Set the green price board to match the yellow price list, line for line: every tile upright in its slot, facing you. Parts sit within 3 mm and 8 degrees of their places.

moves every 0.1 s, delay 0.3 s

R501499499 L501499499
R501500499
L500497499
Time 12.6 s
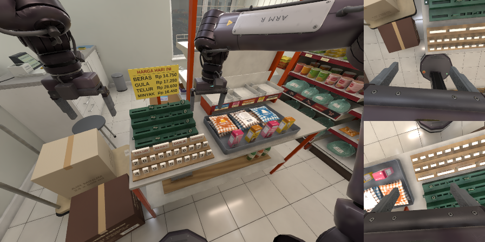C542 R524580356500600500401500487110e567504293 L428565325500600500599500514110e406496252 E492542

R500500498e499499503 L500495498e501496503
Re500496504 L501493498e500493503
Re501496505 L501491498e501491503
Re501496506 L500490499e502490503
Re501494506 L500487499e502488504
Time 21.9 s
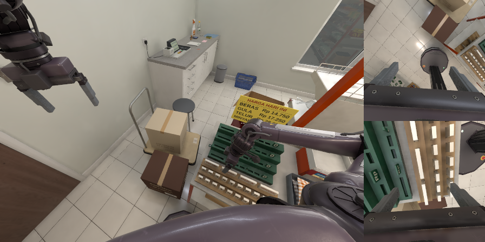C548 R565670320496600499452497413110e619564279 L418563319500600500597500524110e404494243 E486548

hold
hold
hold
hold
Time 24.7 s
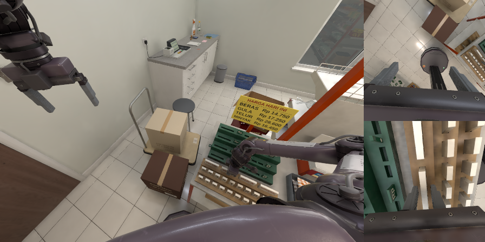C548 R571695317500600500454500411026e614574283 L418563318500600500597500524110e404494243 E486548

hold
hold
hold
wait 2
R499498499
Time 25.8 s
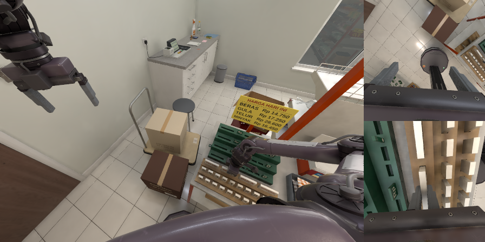C548 R570689317500600500454500411011e616572282 L418563318500600500597500524110e404494243 E486548

R505465537500500501500
R505472546501500502500
R505475549
R506475548501500501500e488501521
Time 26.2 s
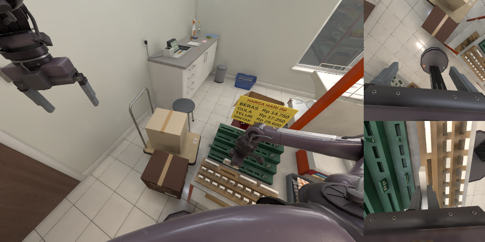C548 R572673327499600501455500411011e618566281 L418563319500600500597500524110e404494244 E486548

R506474547501500501500
R506473547501500502500
R505474547501500502500
R506475547501500501500
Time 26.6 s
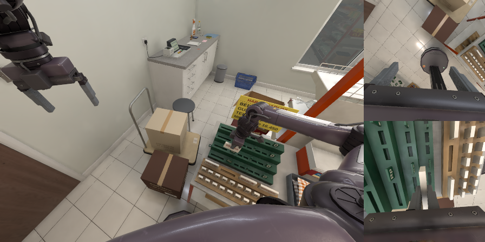C548 R575661349496600502454500411011e613566288 L418563318500600500597500524110e404494243 E486548

R506478547502500501500
R505490547
R505504542501500501500e459498534
R503518525e467501524
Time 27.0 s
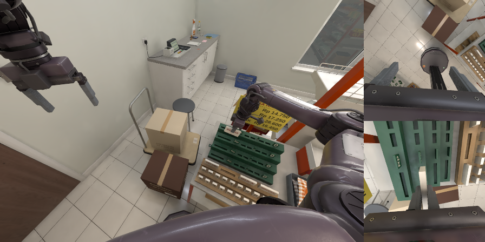C548 R578650373493600503455500411011e604566299 L418563318500600500597500524110e404494243 E486548

R502526508e480508512
R501524498
R501514497
R500505497
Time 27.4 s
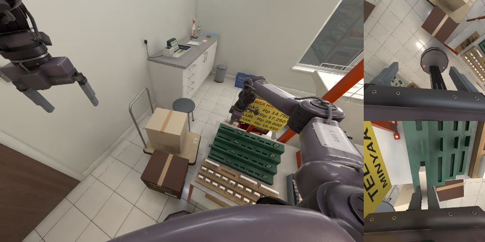C548 R579658382492600503455499411011e592567309 L418563318500600500597500524110e404494242 E486548

hold
hold
hold
R499499498
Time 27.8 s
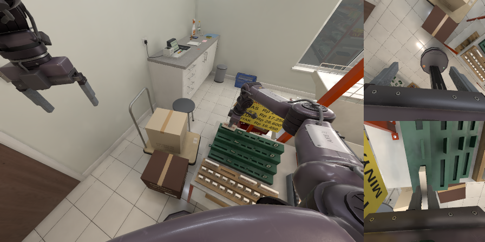C548 R579662382492600504455500411011e590569309 L418563318500600500597500524110e404494243 E486548

R499500498
R499502497
R499504497
R500504498
